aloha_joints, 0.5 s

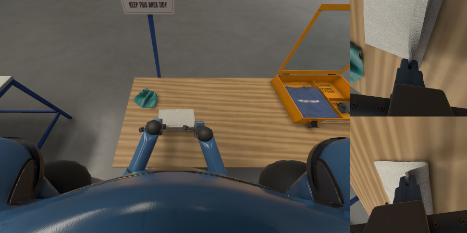R joints -19 -18 128 -11 -77 108, 427 -141 77, 57 0 -83, -83 1 -57, 3. L joints -25 -11 126 -11 -90 -68, 428 101 80, 45 -1 -89, -89 0 -45, 4. Torso joints 679. Base. Head 0 60. Camera 97 0 788, 50 0 -87, 0 -100 0
[-0.431, -0.188, 2.193, -0.183, -1.575, -1.184, 0.05, -0.326, -0.315, 2.238, -0.187, -1.352, 1.892, 0.03, 0.679, 0.000, 0.000, 0.000, 0.001, 1.048]

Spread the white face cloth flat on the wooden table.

[-0.461, -0.253, 2.172, -0.148, -1.600, -1.141, 0.00, -0.395, -0.450, 2.230, -0.232, -1.227, 1.991, 0.03, 0.679, 0.000, 0.000, 0.000, 0.003, 1.046]
